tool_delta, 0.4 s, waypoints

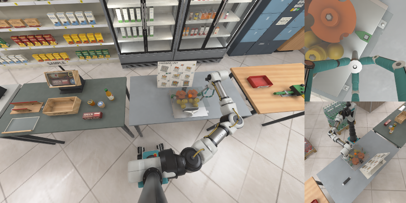R 544 899 572, 0 100 0, 100 0 4, 22, tips 0 -17 198, 15 8 198, -16 10 199. Base. Camera 1013, 0 88 48, 100 1 0

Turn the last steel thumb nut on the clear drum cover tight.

R498501500500500621485t500514495i479494492m519487493 B500500500
